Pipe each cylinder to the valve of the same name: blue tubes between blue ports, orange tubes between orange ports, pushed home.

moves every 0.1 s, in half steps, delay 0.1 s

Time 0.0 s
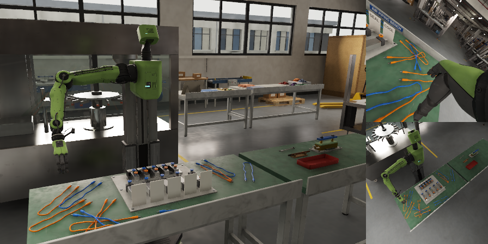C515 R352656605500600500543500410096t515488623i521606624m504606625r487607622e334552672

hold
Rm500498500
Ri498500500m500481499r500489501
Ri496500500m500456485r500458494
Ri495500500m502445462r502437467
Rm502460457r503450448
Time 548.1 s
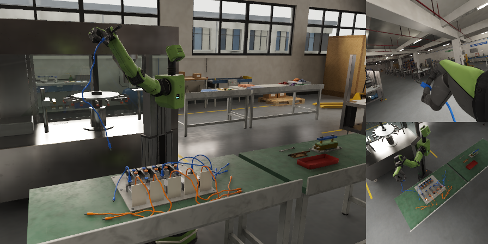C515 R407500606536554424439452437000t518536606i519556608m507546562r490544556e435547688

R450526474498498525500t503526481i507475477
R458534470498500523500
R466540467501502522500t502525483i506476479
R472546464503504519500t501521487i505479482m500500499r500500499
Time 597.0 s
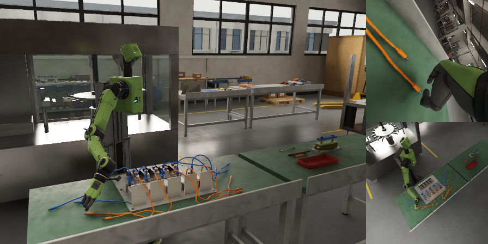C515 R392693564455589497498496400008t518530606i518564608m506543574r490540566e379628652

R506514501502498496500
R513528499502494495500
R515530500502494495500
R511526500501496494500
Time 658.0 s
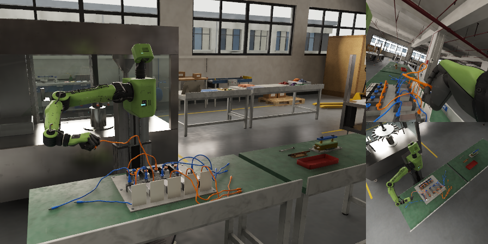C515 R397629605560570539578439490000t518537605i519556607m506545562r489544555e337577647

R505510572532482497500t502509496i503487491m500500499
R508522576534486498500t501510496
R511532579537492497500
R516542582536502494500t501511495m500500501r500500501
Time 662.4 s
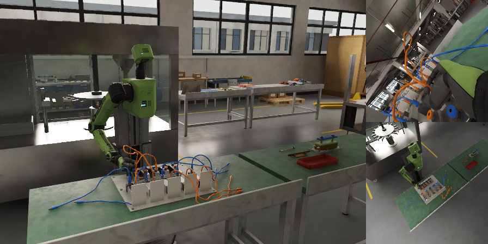C515 R439672651598504483483505402000t519536606i518556608m506545562r489543555e357637733

hold
R501502498496502498500
R501506498491502496500
R503508499487502494500
R504508500485504493500
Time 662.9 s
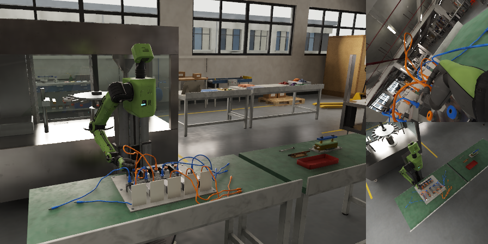C515 R439673650598501481481500402000t519536606i518556608m506545562r489543555e360638733

R504508500487504494500
R502510501
R500510500498502499500
R500510500
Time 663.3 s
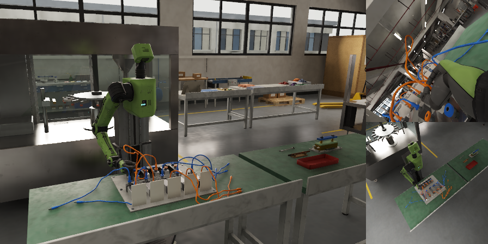C515 R440674650598497479479494402000t519536606i518556608m506545562r489543555e364641733

R500508500
R500508500
R497506501
R497504501
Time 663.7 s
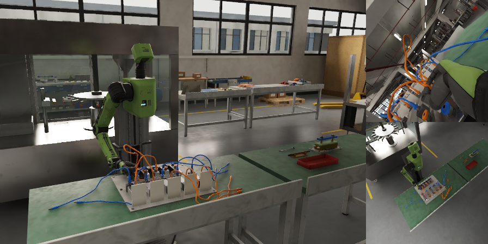C515 R440676650598496478478494403000t519536606i518556608m506545562r489543555e365641733

R497506503
R497508503
R497510501t501516491i504484490
R497512501t501518489i504482488
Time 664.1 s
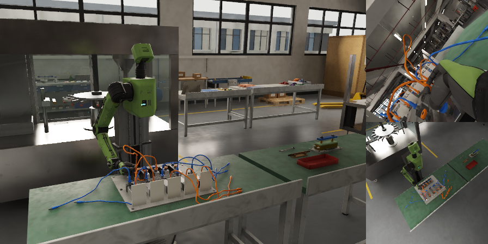C515 R439677651598496479478494403000t519536606i518556608m506545562r489543555e365641733

R497512501t502521486i505479485
Rt502524483i506477482
Rt502526481i506475480
Rt503528478i507473477
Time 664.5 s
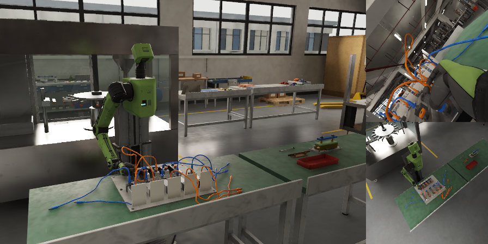C515 R439678650598496479478494403000t520537606i518556608m506545562r489543555e365642732

hold
hold
hold
hold
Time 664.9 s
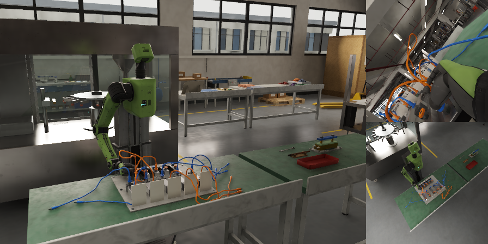C515 R439678650598496479478494403000t520538606i518557608m506545562r489543555e365642732

hold
hold
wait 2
R499506502
R499510502500500500500
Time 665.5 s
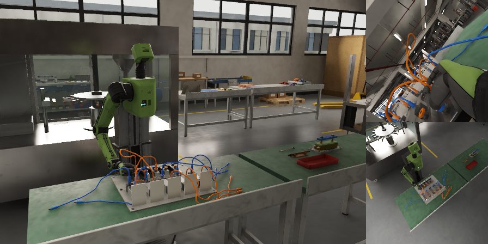C515 R439678650598496479478494403000t520538606i518557608m506545562r489543555e365642732

R498512504
R497516503502502501500
R497518503
hold
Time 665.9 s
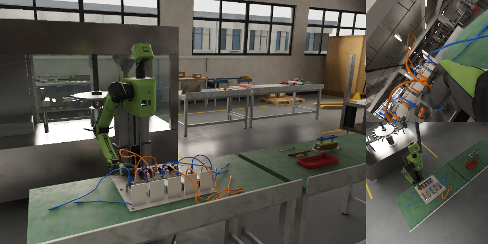C515 R439679651597495478478493403000t521538606i519557608m506545562r489543555e366642732

hold
hold
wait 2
R497510503498500504500
R498506504496500505500
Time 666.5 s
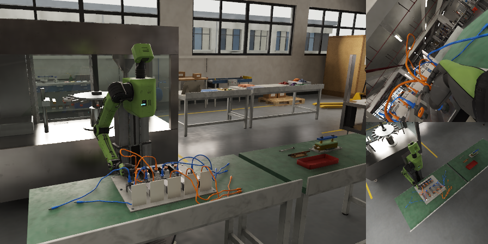C515 R439679651597496478478492403000t521538606i519557608m506545562r489543555e366642732

R499504502497500503500
R500500500
hold
R499500502
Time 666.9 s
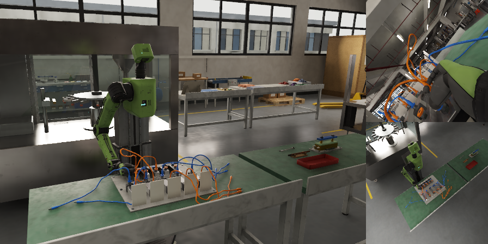C515 R439679651598497478478490403000t521538606i518557608m506545562r489543555e366642732

hold
R500500500
hold
Rt502526479i507473478
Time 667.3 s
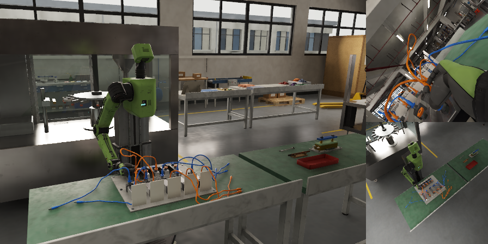C515 R439679651598497478478490403000t520538606i518557608m506545562r489543555e366642732

Rt501523483i506476482m500500499r500501499
Rt500519487i505479486m500501498r500501498
Rt500515491i504482490
Rt500517489i504481488m500500501r501500500
Rt501520486i505479485r500500501
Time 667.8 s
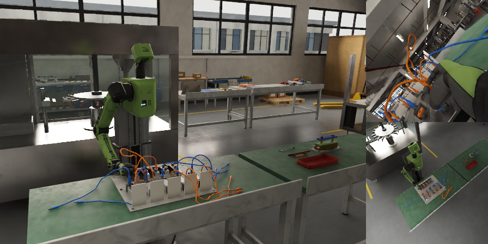C515 R439679651597497478478490403000t520537606i518557609m506546560r489544554e366642732

Rt501523484i505477483
Rt502525481i506475480
Rt503527478i507473477
Rt503528477i507472476
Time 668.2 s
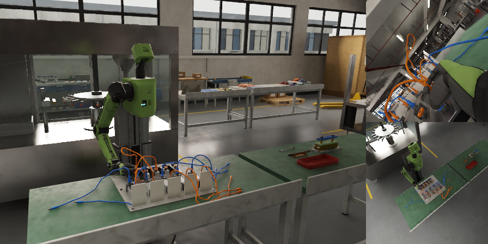C515 R439679651598497478478490403000t520537606i519557609m506546562r489544555e366642732

Rt502526480i506474479m500499501r500499501
Rt500514491i503485489m500499505r500498505
Rt498499498i500500497m500497508r501497509
Rt498493500i499506499m500499507r500499507
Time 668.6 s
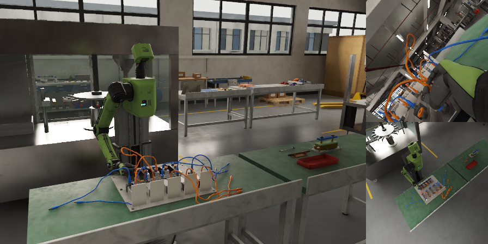C515 R439679651598497478478490403000t520537606i519557608m506544565r490542558e366642732

Rt497493501i498507500m500500506r500499506
Rt498494501i499506500m500500502
Rt499498500i499503500m500500502
Ri500499500m500500502
